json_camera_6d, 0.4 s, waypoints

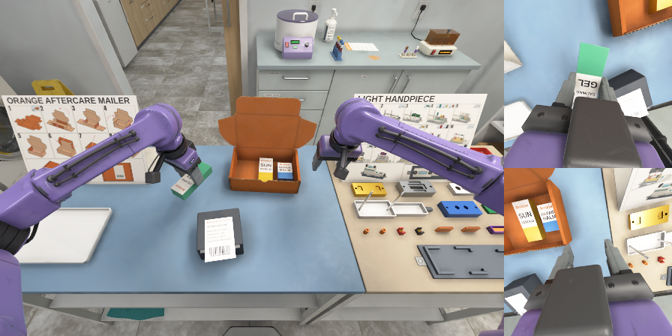R 220 -7 640, 1 44 90, 100 5 -4, 60. L -175 24 630, 9 55 83, 85 39 -35, 44. Base. Head 0 49. Camera 629, 0 -66 -75
{"right": {"position": [0.220, -0.007, 0.640], "rotation": [0.058, -0.897, 0.439, 0.998, 0.047, -0.037], "gripper": 0.060}, "left": {"position": [-0.175, 0.024, 0.630], "rotation": [0.515, -0.740, 0.434, 0.853, 0.389, -0.349], "gripper": 0.044}, "base": [0.000, 0.000, 0.000], "head": [0.001, 0.849]}

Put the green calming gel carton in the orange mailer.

{"right": {"position": [0.207, -0.008, 0.654], "rotation": [0.058, -0.904, 0.423, 0.998, 0.048, -0.036], "gripper": 0.048}, "left": {"position": [-0.079, -0.030, 0.676], "rotation": [0.245, -0.828, 0.504, 0.969, 0.186, -0.165], "gripper": 0.034}, "base": [0.000, 0.000, 0.000], "head": [0.001, 0.849]}
